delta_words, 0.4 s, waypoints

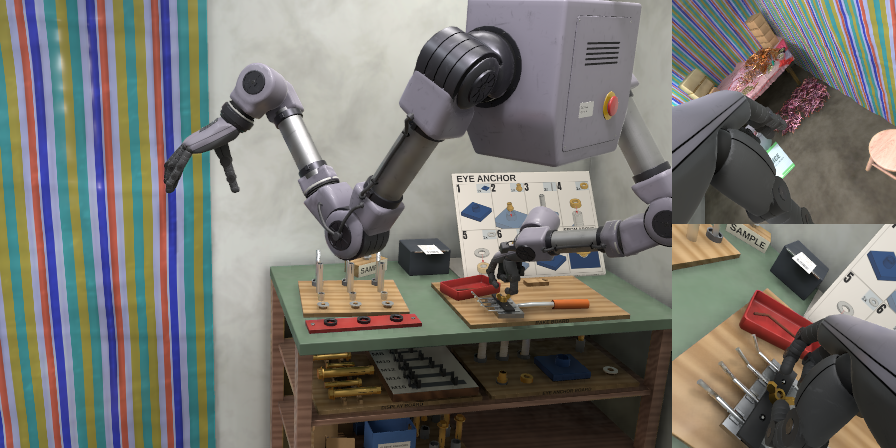R 426 641 1660, 0 100 0, -29 0 96, 14, tips 15 26 108, 23 67 109, 5 43 74, -11 40 66, -27 38 59. L -243 322 1350, -4 100 3, 100 4 7, 96, tips 15 12 123, 26 -105 124, 5 -106 125, -16 -106 122, -40 -102 103. Base. Camera 704, 1 28 96, 100 -3 0

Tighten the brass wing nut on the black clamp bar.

R left 28 up 4 near 21 ccw 26 close 1t500500500i500500500m500500500r500500500l500500500 L right 0 B500500500
